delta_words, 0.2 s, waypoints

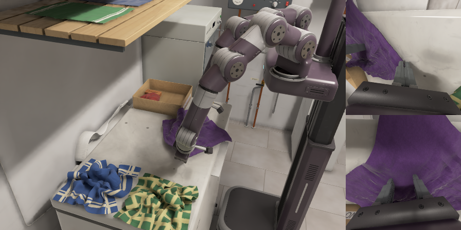R 133 795 1118, -10 99 3, -12 2 -99, 50. L 64 779 892, 1 86 51, -39 48 -79, 4. Base. Camera 812, 1 54 84, 100 -2 0

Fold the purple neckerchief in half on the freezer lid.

R right 1 down 1 tipaway 0 open 1 L right 0 open 2 B500500500
